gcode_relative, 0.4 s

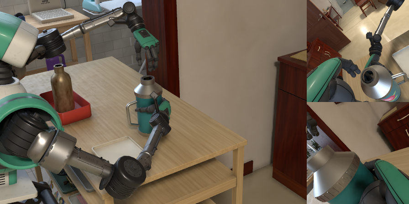R 602 116 115, -14 97 -21, 99 15 1, 96, tips 16 -10 123, 21 106 124, 4 101 127, -12 101 122, -28 99 105. L 616 150 270, -1 -1 -100, -12 99 -1, 64, tips 15 -7 125, 23 -86 126, 6 -86 125, -10 -40 65, -22 -39 58. Base. Camera -106 -1211 834, 43 79 -42, 86 -50 -6

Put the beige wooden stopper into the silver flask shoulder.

T1 G91 G1 X0.0 Y0.0 Z0.0 A0.0 B0.0 C0.0 S83.8
T2 G91 G1 X27.9 Y63.3 Z-45.3 A0.0 B0.0 C13.4 S48.2
T2 M100 (thumb) -0.4 -10.1 0.0
T2 M100 (index) 0.0 9.7 0.0
T2 M100 (middle) -0.1 5.2 0.0
T2 M100 (ring) 0.1 -0.1 1.2
